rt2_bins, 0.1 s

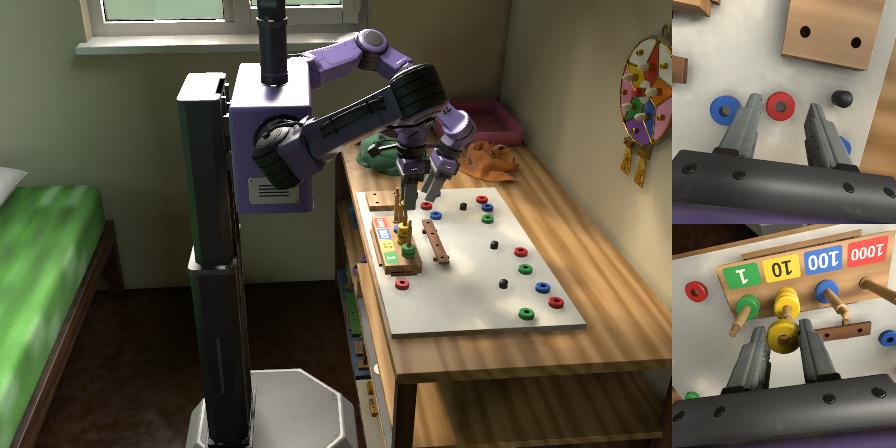R 363 -6 166, 0 -1 -100, -4 100 -1, 31. L 465 248 62, -34 0 -94, -3 100 1, 45. Base. Camera 102 -1481 920, 5 88 -48, 100 -6 0

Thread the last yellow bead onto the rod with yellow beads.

0 128 128 128 128 128 128 255 128 128 128 128 128 128 132 128 128 128
